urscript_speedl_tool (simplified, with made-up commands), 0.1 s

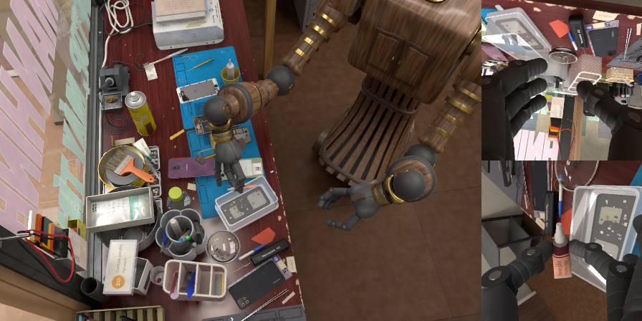R -34 1149 511, 22 73 -65, -47 66 58, 13, tips 0 -17 144, 23 79 145, 0 14 146, -23 77 145. L 222 1126 416, -74 67 -6, 14 6 -99, 31, tips 0 25 145, 23 -24 146, 0 -24 147, -23 -24 147. Camera 1317, -2 89 46, 100 2 0

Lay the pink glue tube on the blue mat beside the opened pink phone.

right: speedl(in_tool([0.085, 0.223, -0.063, -0.56, -0.19, 0.49]), a=5)
right: rq_move(255)
right: set_thumb([0.000, 0.000, 0.000])
right: set_index([0.000, 0.000, 0.000])
right: set_middle([0.000, 0.000, 0.000])
right: set_ring([0.000, 0.000, 0.000])
left: speedl(in_tool([-0.003, 0.000, 0.003, 0.00, 0.00, 0.00]), a=5)
left: rq_move(191)
left: set_thumb([0.000, 0.000, 0.000])
left: set_index([0.000, 0.000, 0.000])
left: set_middle([0.000, 0.000, 0.000])
left: set_ring([0.000, 0.000, 0.000])
